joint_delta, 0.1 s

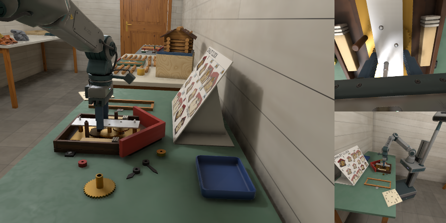R joints 42 60 72 107 -63 66 -100, 550 52 878, 0 1 -100, -43 -90 -1, 50. Torso joints 496. Base. Camera 414 -680 1186, 41 84 -35, 91 -42 5

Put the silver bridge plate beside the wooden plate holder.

R507483518495522515489490 B500500500
